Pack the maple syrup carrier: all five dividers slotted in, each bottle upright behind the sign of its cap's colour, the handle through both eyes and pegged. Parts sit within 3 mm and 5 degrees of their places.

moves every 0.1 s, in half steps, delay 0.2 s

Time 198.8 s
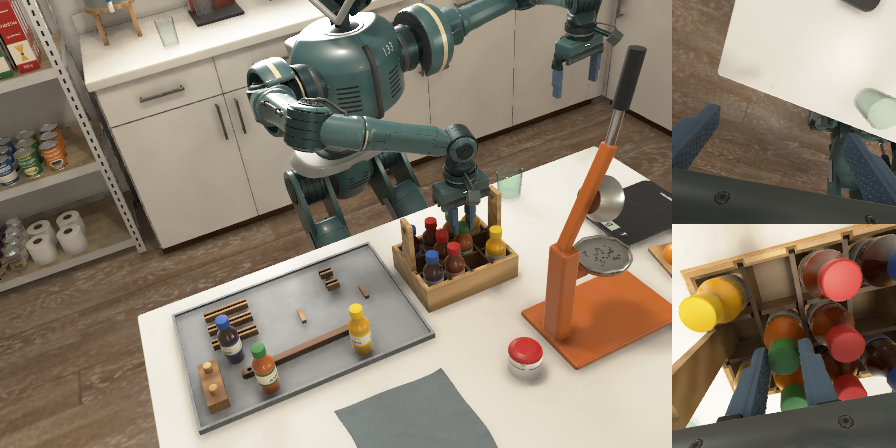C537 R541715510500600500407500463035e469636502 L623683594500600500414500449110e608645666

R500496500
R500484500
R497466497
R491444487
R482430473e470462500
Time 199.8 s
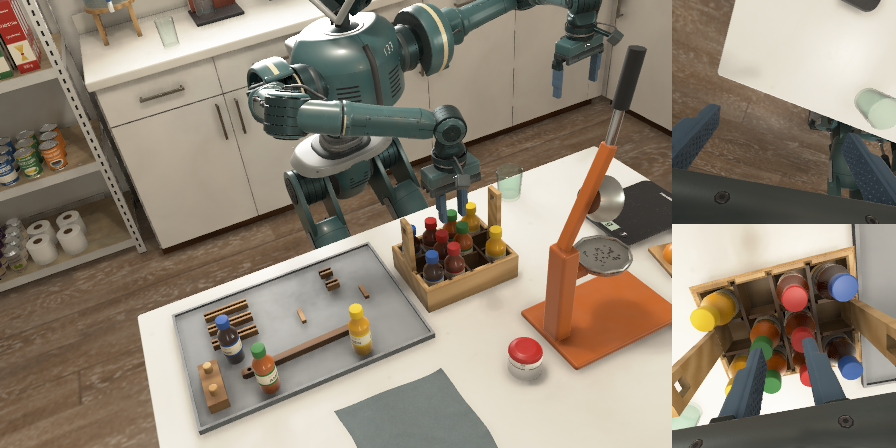C537 R530698497501600500407501463039e455628500 L623683594500600500414500449110e608645666

R420502422
R419502424
R419500427
R418500431
R415500431
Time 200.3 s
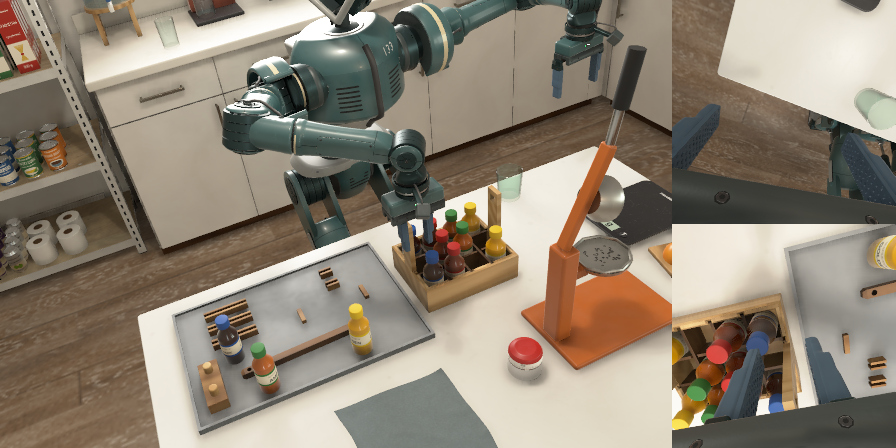C537 R511698479501600500407501463039e436631498 L623683594500600500414500449110e608645666

R412500434e446506505
R412502437
R409500439
R407500443
R406500445
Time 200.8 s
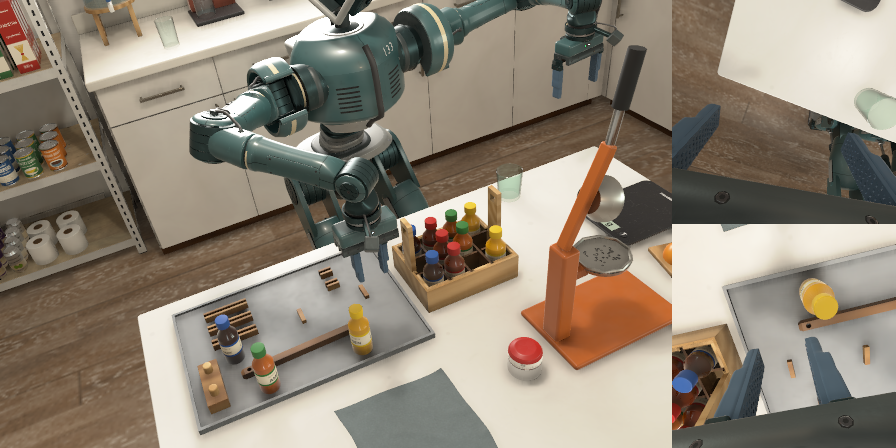C537 R487698461501600500407501463039e420634500 L623683594500600500414500449110e608645666

R405500448
R402500450
R404500452e465508512
R402502456500502503500e471504512
R403506460
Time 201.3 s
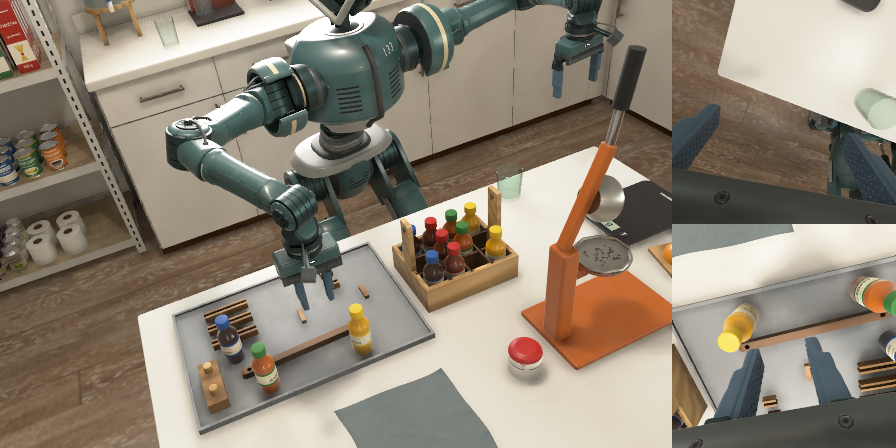C537 R460698447502600500407502463039e408638503 L623683594500600500414500449110e608645666

R411522466
R428536473
R449538481
R469530490
R488516495
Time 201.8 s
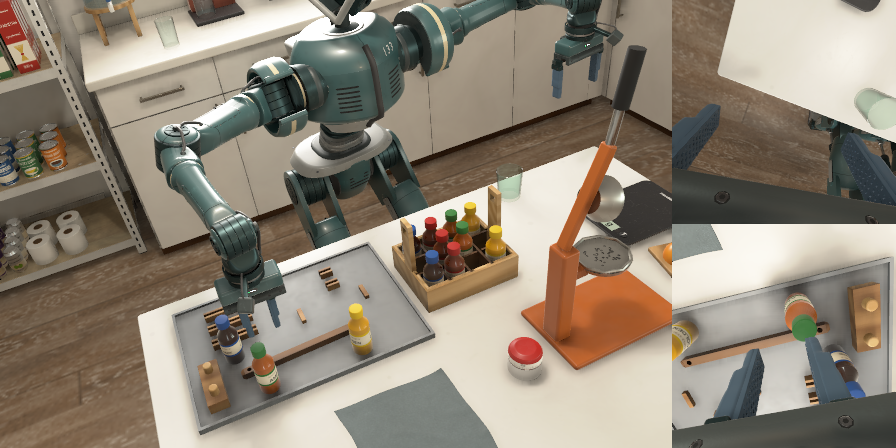C537 R436704438501600500407501463039e403642505 L623683594500600500414500449110e608645666

R496506498
hold
R501500501
R501502501
R503516500
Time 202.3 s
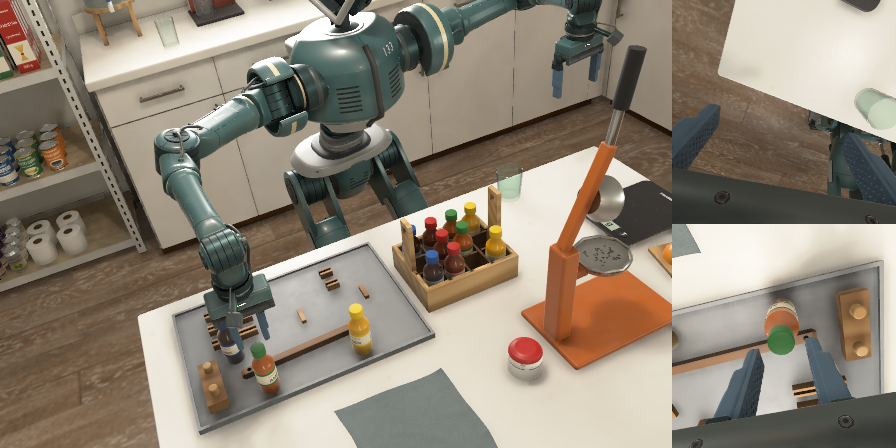C537 R435707437501600500407501463039e403643505 L623683594500600500414500449110e608645666

R503530500
R503536500
R503534500
R501522499
hold
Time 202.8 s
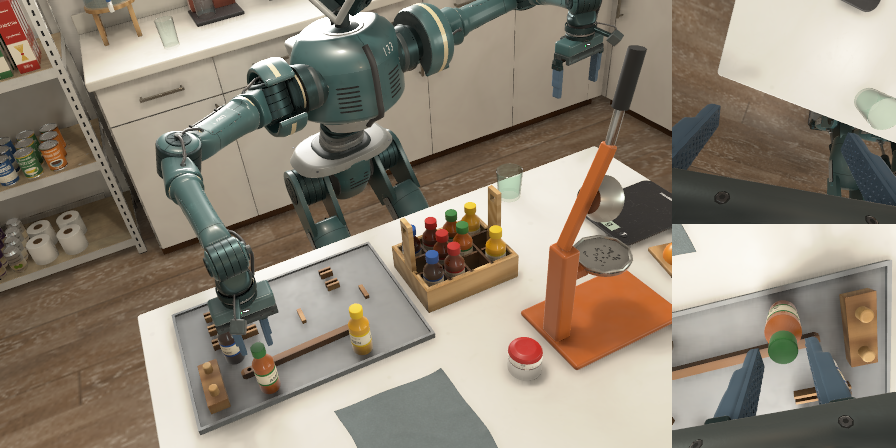C537 R435713437501600500407501463039e403645504 L623683594500600500414500449110e608645666

R500500500
R500500500500498500461
hold
hold
hold
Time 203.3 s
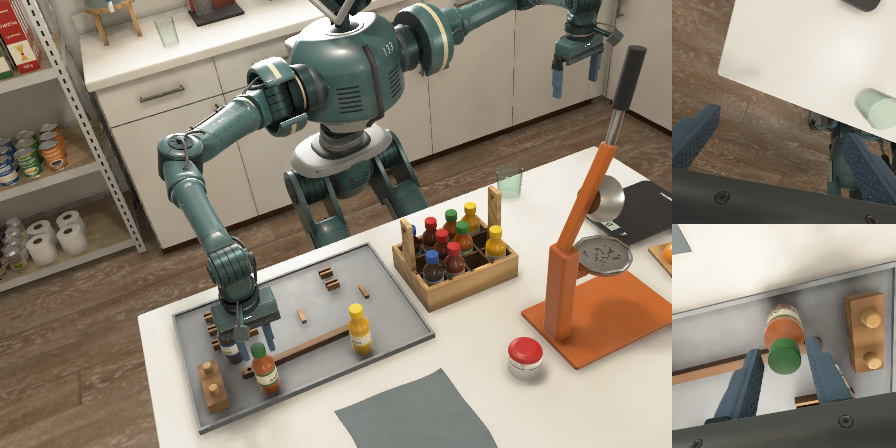C537 R435715437501600500407501463032e404646504 L623683594500600500414500449110e608645666

R501498501
R508486503
R518470505
R541448509
R559430515e514470498
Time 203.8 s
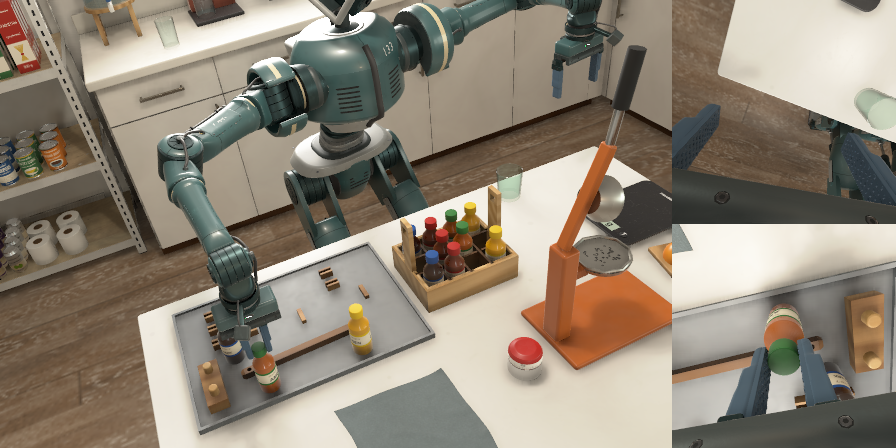C537 R437712438501600500407501463026e404645504 L623683594500600500414500449110e608645666

R571422520e521462497
R575422521e529460496
R577424523501502499500
R577424523
R579428523
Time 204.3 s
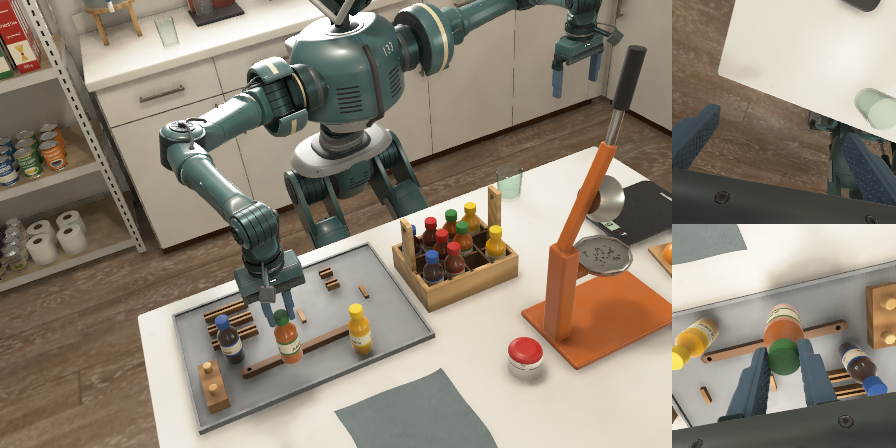C537 R453694442500600500407500463026e410636503 L623683594500600500414500449110e608645666

R581436525
R586460528
R596480533
R603494534
R601500536
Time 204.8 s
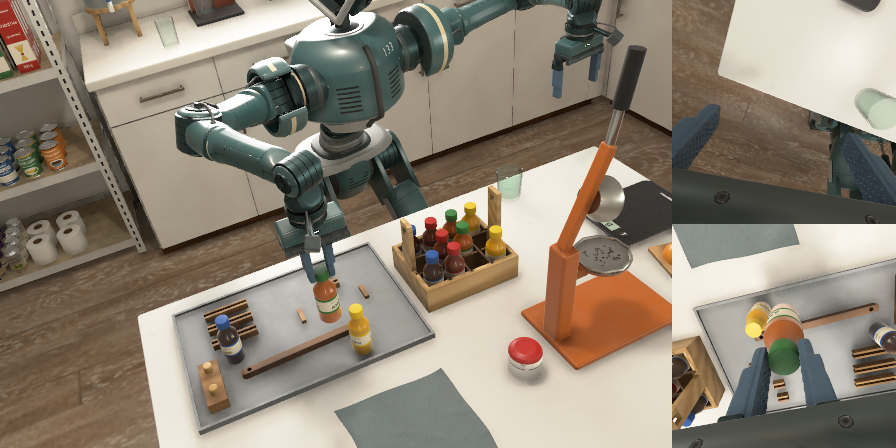C537 R476679449501600501407501463026e423629500 L623683594500600500414500449110e608645666

R603504537e567488497
R601508539
R600512540
R599514543
R599514546
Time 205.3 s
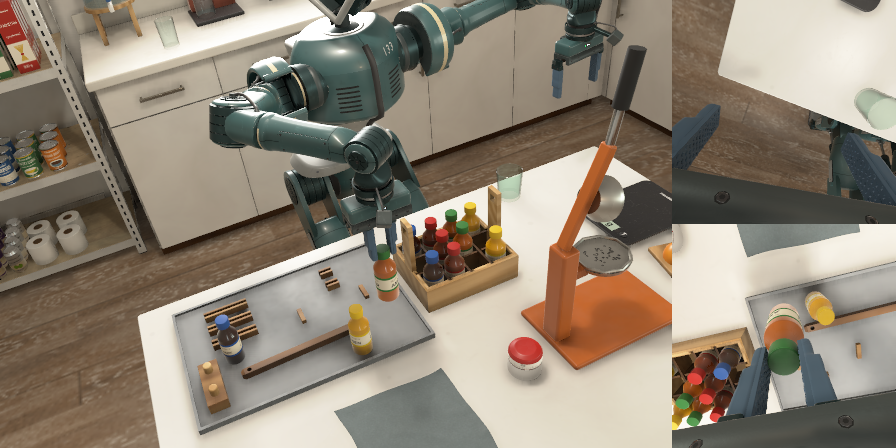C537 R504680459500600501407501463026e442627499 L623683594500600500414500449110e608645666

R596512548
R593512551
R591514558
R587514565
R580514568e561500526
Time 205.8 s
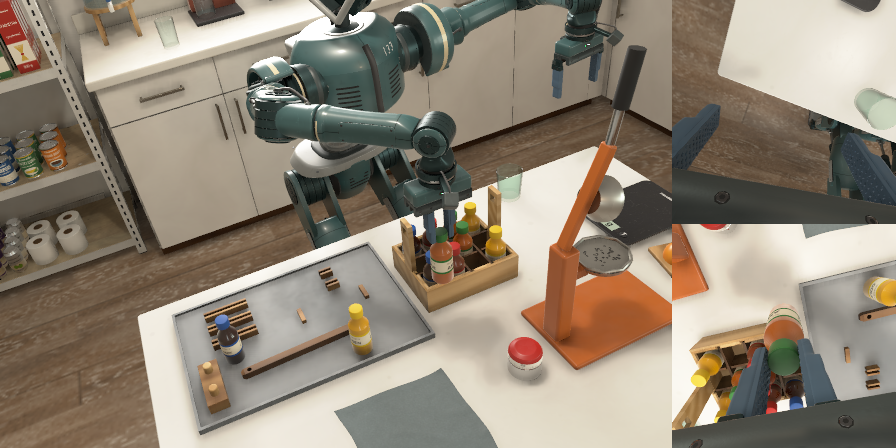C537 R530684472500600501407501463026e463629502 L623683594500600500414500449110e608645666

R561514574
R541516579
R516532572499498499500
R496548559
R489548536
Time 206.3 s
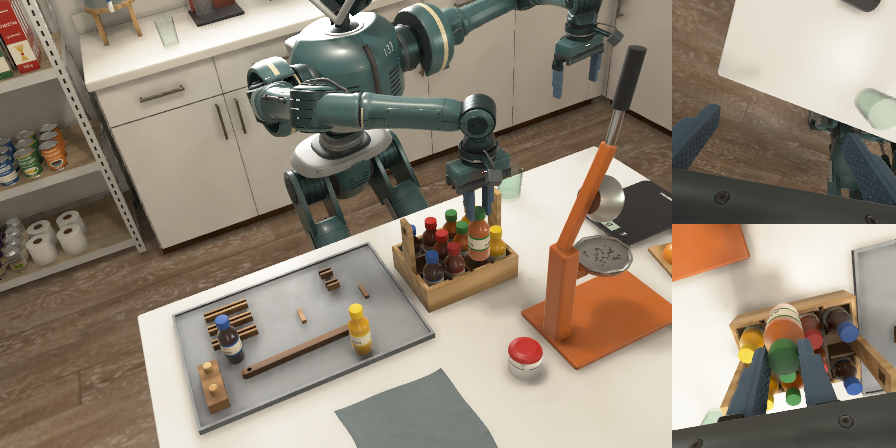C537 R547689491500600501407501463026e473629506 L623683594500600500414500449110e608645666

R490536519
R495520507
hold
hold
hold
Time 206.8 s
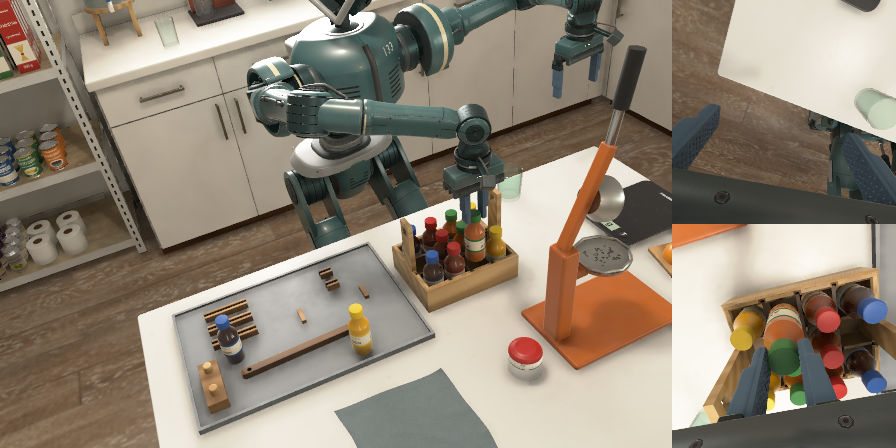C537 R546698498501600500407501463026e471631504 L623683594500600500414500449110e608645666

R500516500
R501538501
R501556501
R500560500
R499554501
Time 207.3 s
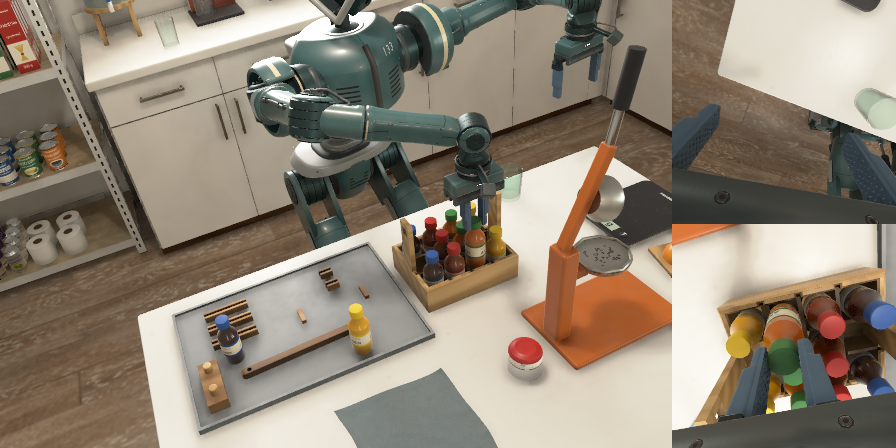C537 R546706498501600500407501463026e472634504 L623683594500600500414500449110e608645666

R500540500
R501520501
R500508500500500503510
R499504501501500501508
hold
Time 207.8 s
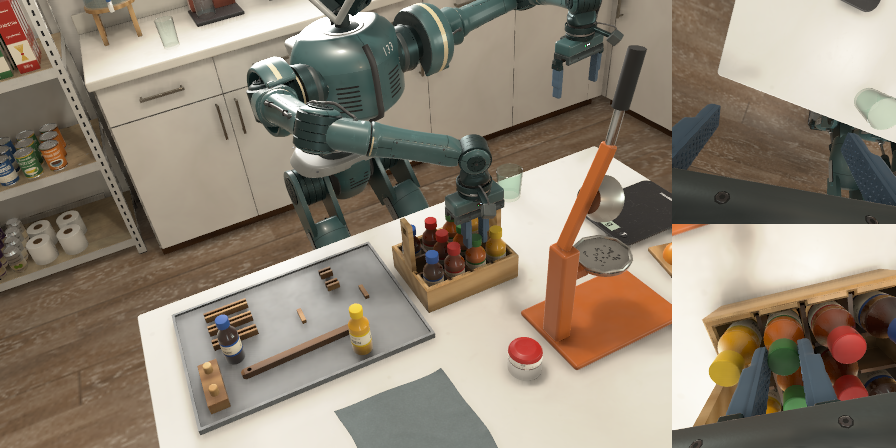C537 R546715498500600500407500463031e474639503 L623683594500600500414500449110e608645666

hold
R500496500
R500482500
R497462497
R485440492499496499500
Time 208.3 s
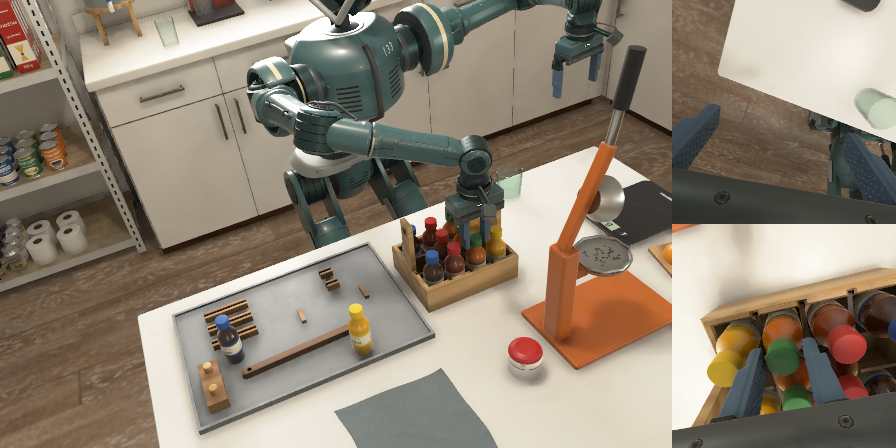C537 R546713499500600501407500463034e473638503 L623683594500600500414500449110e608645666

R470426484500488500505
R444436473500478500500e441460488
R421454463500472500500
R406470458500468500500
R399478456500464503500
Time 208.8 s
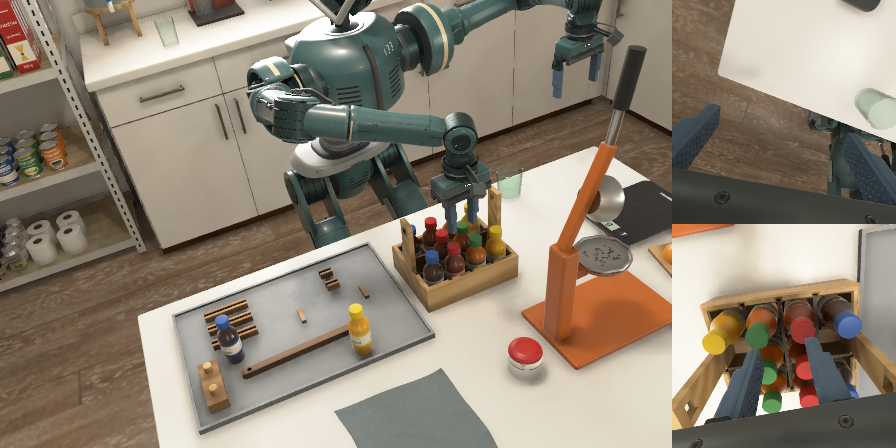C537 R534698493501600500413501450039e460629501 L623683594500600500414500449110e608645666

R399482456500464503500
R398486457500464500500
R398496460500464500500
R395504460500462500500
R393508461501462501500e410514510
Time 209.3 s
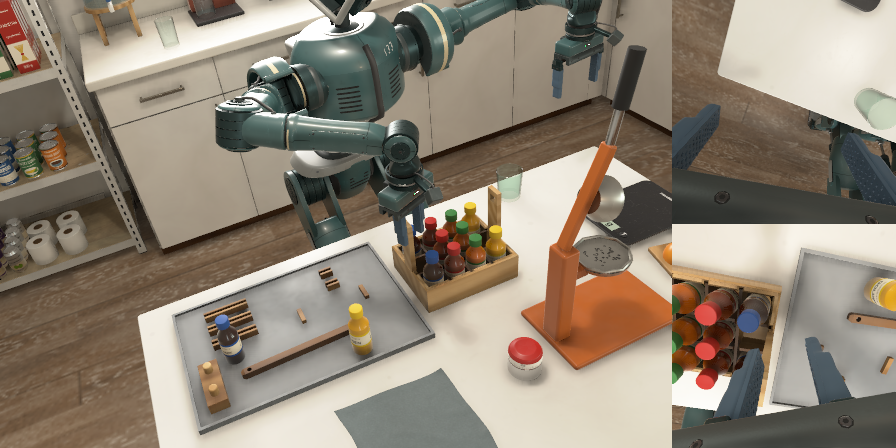C537 R506694482501600500435500424039e433630498 L623683594500600499414499449110e608645666

R395508463500464503500e413516516
R393508464499462501500e414520520
R393508464500462500500e418522525
R392510465501462501500
R394510468501464501500
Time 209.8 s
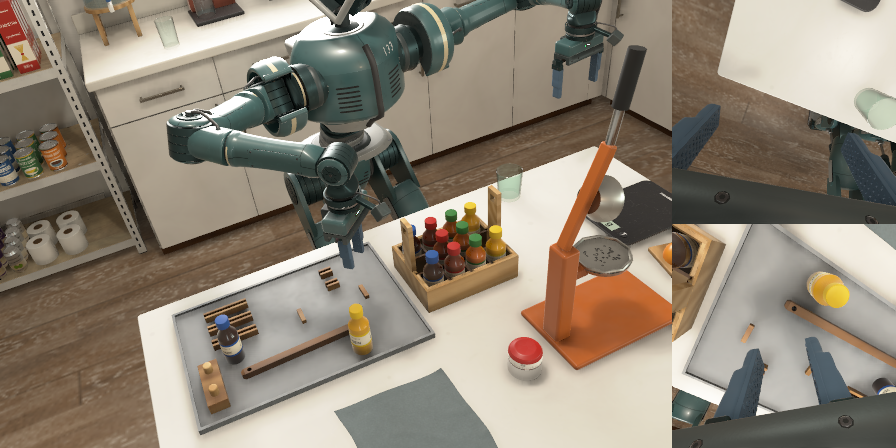C537 R477696472501600500465500406039e408635504 L623683594500600499414499449110e608645666

R393508470500464500500
R391508471500462500500
R390508472499462501500
R391508474499462501500
R390508475500462500500
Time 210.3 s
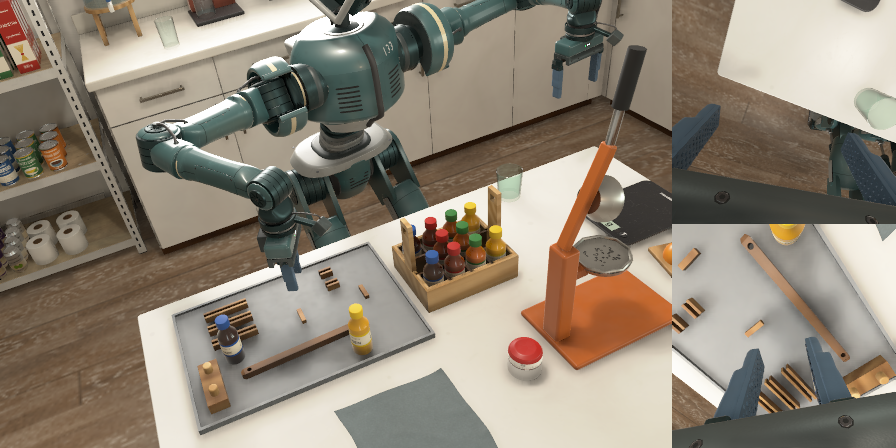C537 R448698464501600500499500400039e390643514 L623683594500600500414500449110e608645666

R392512475501464501500
R399522480501466501500
R410532483500468500500
R436534488500478500500
R461530492499486501500
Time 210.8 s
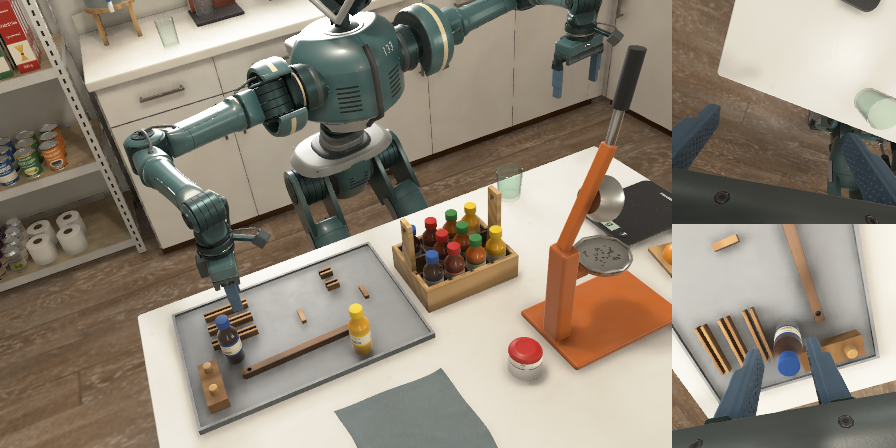C537 R420703459502600500531500405039e380650523 L623683594500600500414500449110e608645666

R483516496
hold
hold
hold
R500514500
R500530500
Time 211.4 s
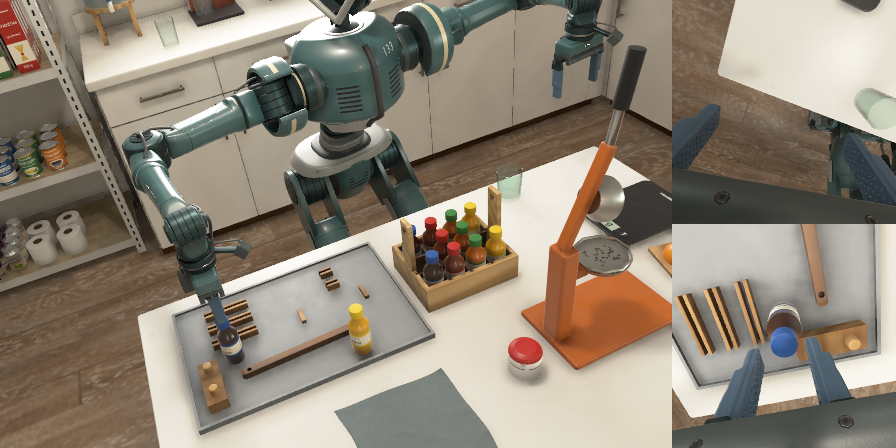C537 R415707458501600500537499407039e379651525 L623683594500600500414500449110e608645666

R499536501501498501500
R499532501
R500520500
hold
hold
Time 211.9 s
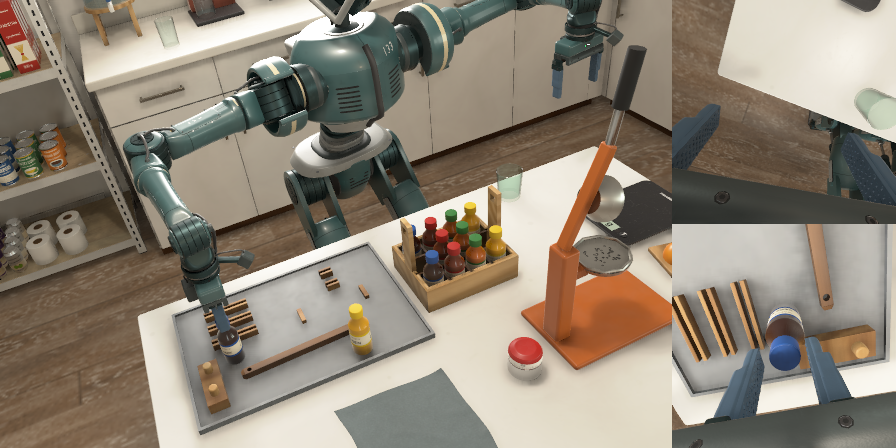C537 R414714458501600500538500407039e379652524 L623683594500600500414500449110e608645666

R500500500500500500461
hold
hold
hold
hold
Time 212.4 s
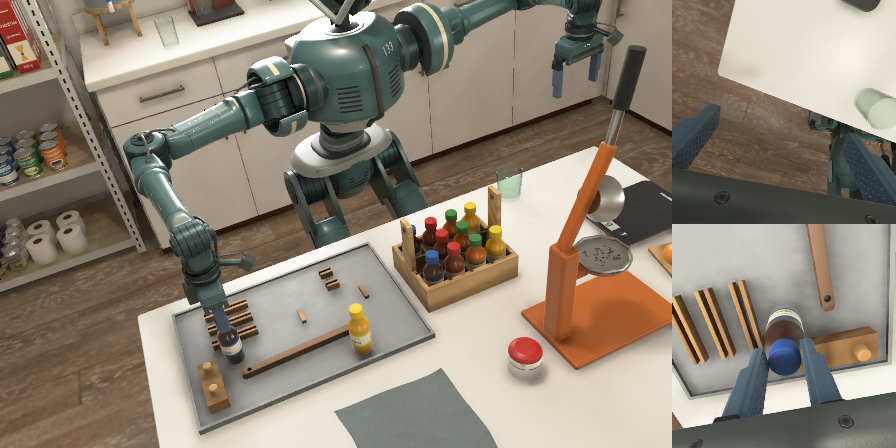C537 R415715458501600500538500407026e380652524 L623683594500600500414500449110e608645666

hold
R500496500
R504484502
R512466508
R533450525
R554442540
R572450551
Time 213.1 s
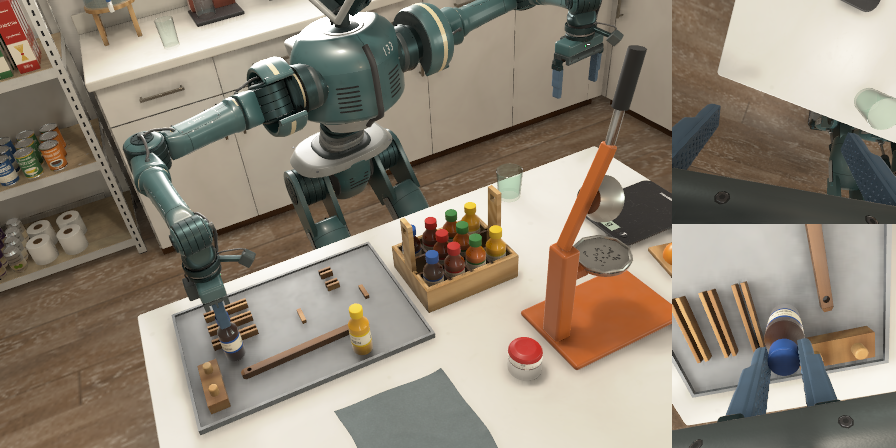C537 R416710459501600500538500407026e379652525 L623683594500600500414500449110e608645666

R584462559
R588468563
R590468565e517478483 Le499500501
R591470563e523468477
R593468562500502497500
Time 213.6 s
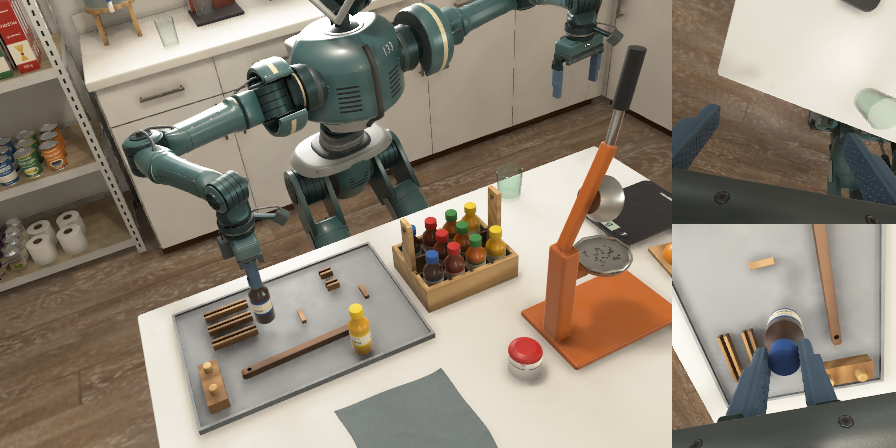C537 R440698476500600500538500407026e381649523 L623683594500600500414500449110e608645666

R593470562
R593468562
R593470562
R594470561
R594470558e574448463
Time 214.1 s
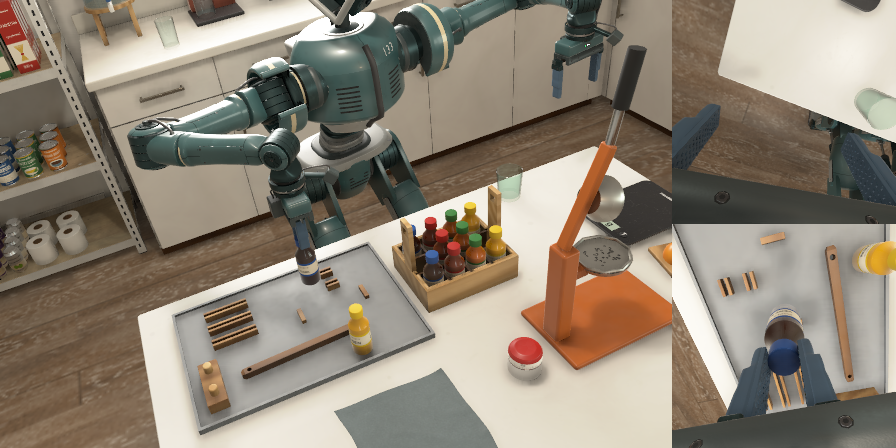C537 R465689492500600500537500407026e392639513 L623683594500600500414500449110e608644666

R594468555e584442468
R596468554e591446473
R597468553e596452479
R599472548e601456485
R602476543e605462489
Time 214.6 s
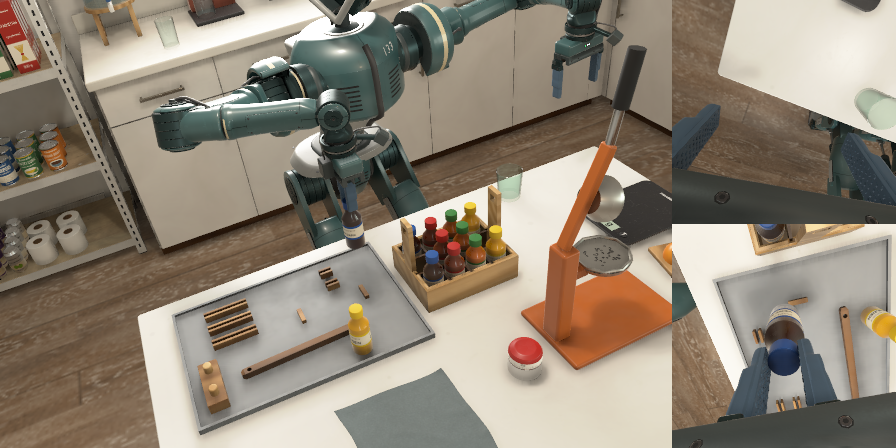C537 R490681507500600500537500407026e415625504 L623683594500600500414500449110e608644666

R597482531e602472495
R593488517e594482500
R571494490e571494501
R549504465
R520524447
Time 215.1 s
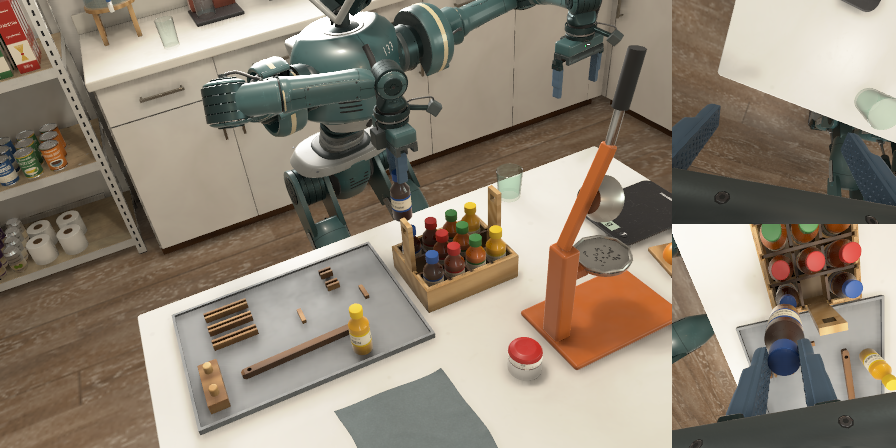C537 R514677514500600501537501407026e441618503 L623683594500600500414500449110e608644666

R502546445
R494570457
R494584476
R496572490
R497550497
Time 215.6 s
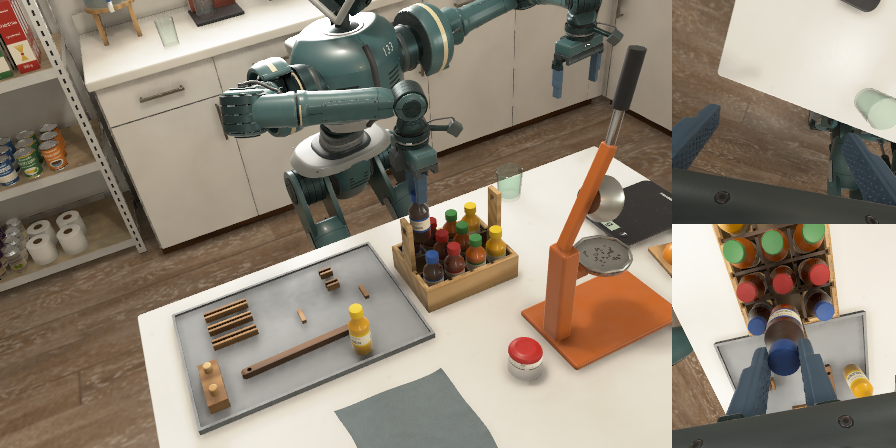C537 R517692501501600501537500407026e442627499 L623683594500600500414500449110e608644666

R499524501
hold
hold
hold
hold
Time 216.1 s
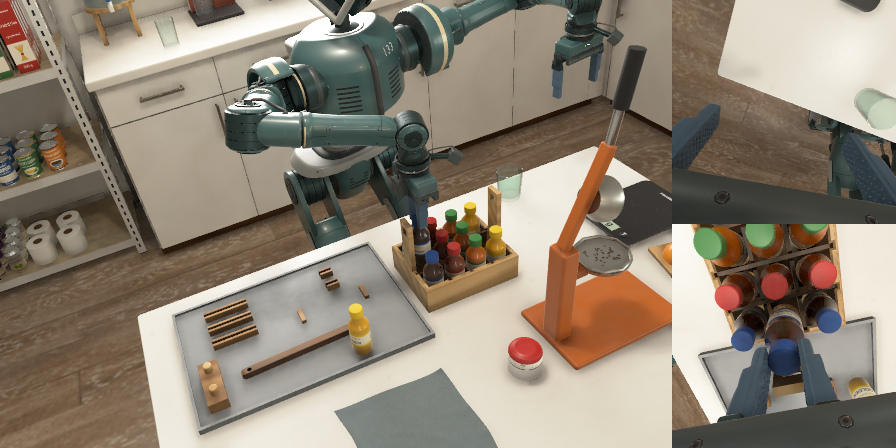C537 R517699501501600500537500407026e443630498 L623683594500600500414500449110e608644666

R501516499
R502536496501500501500e509510498
R500554497
R500560500
R499556501
R499540501
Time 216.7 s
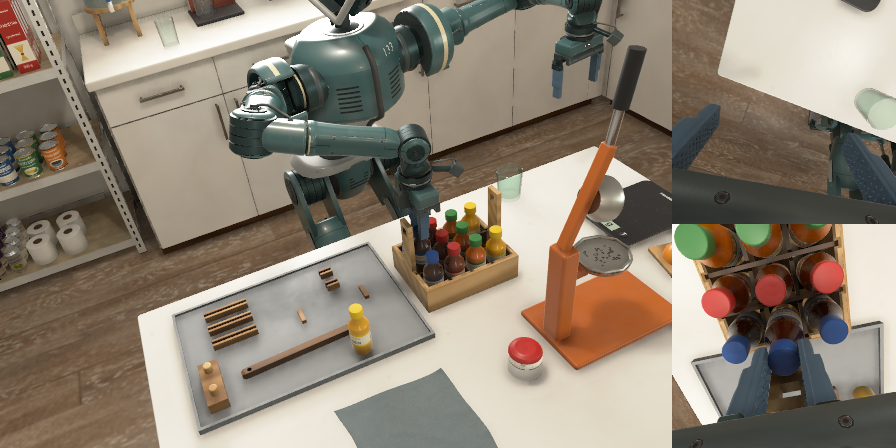C537 R517709501500600501537501407026e445634497 L623683594500600500414500449110e608644666

R500520500
R500506500500500500510
R500502500500500500508
hold
hold
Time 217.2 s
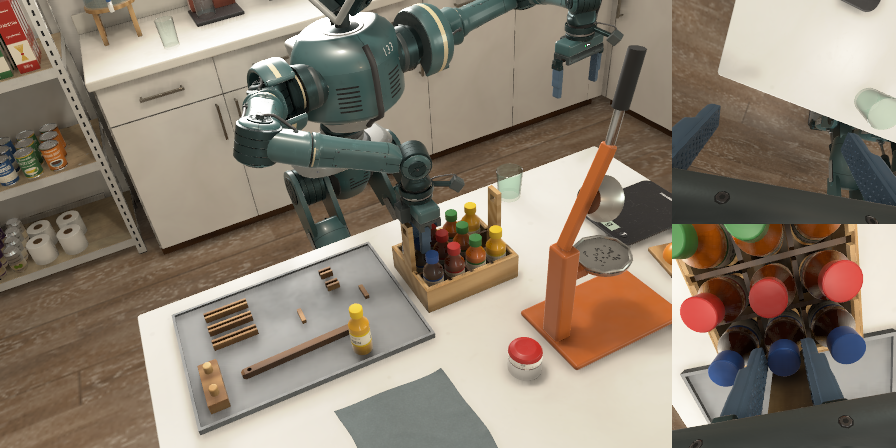C537 R517715501500600501537501407034e445637496 L623683594500600500414500449110e608644666

R500496500
R500484500
R500466500
R500436497
R499412496
R500406484e487456512
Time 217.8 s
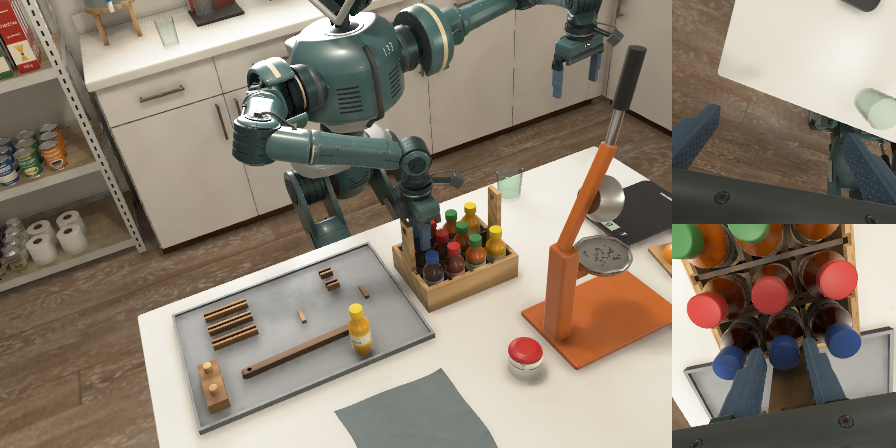C537 R517709501500600501537501407034e444634497 L623683594500600500414500449110e608644666

R496416469500500500505
R485438447
R471464432
R458494422
R449520422
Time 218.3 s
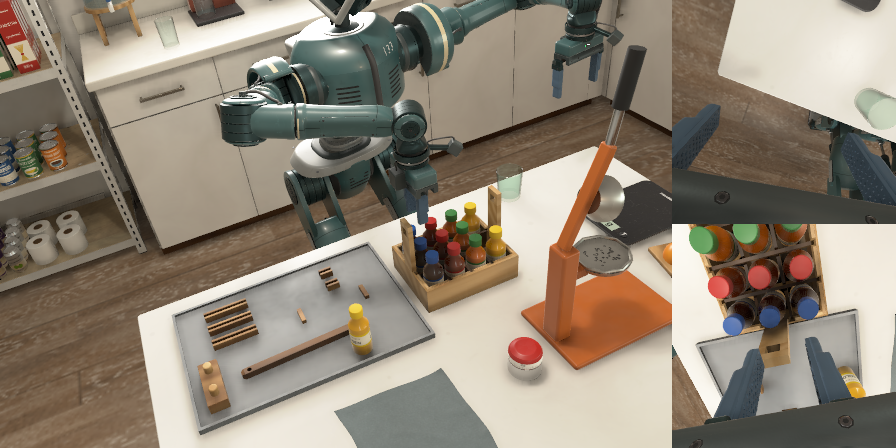C537 R515688492500600501537501407039e439627499 L623683594500600500414500449110e608644666

R439536423499500501500
R434540425
R431542428e459522499
R429544429e459520502
R430542434499500499500
